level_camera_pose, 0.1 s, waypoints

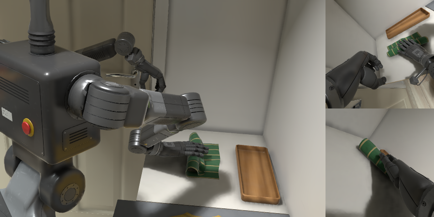R 125 839 1280, 46 88 11, 86 -47 21, 29, tips 56 104 74, 26 143 97, 5 153 102, -18 145 98, -40 122 85. L -11 604 1397, 0 100 0, -99 0 -14, 29, tips 15 -25 124, 21 -68 125, 4 -68 125, -12 -69 122, -27 -71 109. Base. Camera 818, 2 43 90, 100 -5 0
R531710570546588511586453521029t500500500i500500500m500500500r500500500l500500500 L497651599500600500401500486029t500500500i500500500m500500500r500500500l500500500 B500500500

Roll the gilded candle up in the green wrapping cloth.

R555709567545588511586453521028i500500501m500499500 Li500499501m500501500l500501500
